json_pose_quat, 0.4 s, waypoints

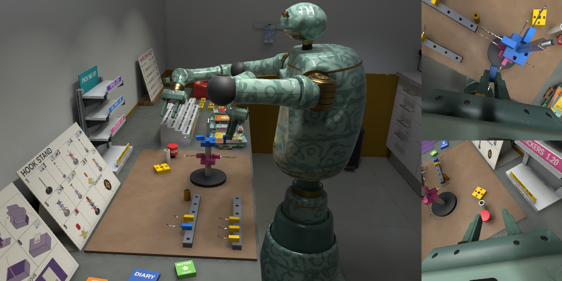R 621 -226 996, 23 67 -71, 95 -32 0, 45. L 334 68 1017, 25 8 -96, 27 -96 0, 13. Base. Camera 327 1412 1549, 5 -92 -38, -100 -6 0
{"right": {"position": [0.621, -0.226, 0.996], "rotation": [0.225, -0.751, -0.538, -0.311], "gripper": 0.045}, "left": {"position": [0.334, 0.068, 1.017], "rotation": [0.020, -0.982, -0.134, -0.131], "gripper": 0.013}, "base": [0.000, 0.000, 0.000]}

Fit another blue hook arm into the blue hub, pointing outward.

{"left": {"position": [0.342, 0.036, 1.025], "rotation": [0.004, -0.990, -0.009, -0.141], "gripper": 0.000}, "base": [0.000, 0.000, -0.001]}
